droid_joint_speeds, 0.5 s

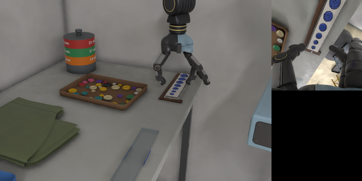R joints -5 20 -21 134 13 28 125, 495 -106 65, -1 -2 -100, -87 -50 2, 72, tips 0 -46 176, 30 107 171, 0 49 178, -30 110 168. Torso joints 436. Base. Camera 108 836 479, 46 -78 -42, -86 -51 0

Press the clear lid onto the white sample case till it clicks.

[0.00, 0.00, 0.00, 0.00, 0.00, 0.00, 0.00, 0.00, 0.000, -0.039, -0.005, 0.000, -0.016, 0.007, 0.000, 0.036, -0.005, 0.000, -0.017, 0.008, 0.000, 0.000, 0.000, 0.000]
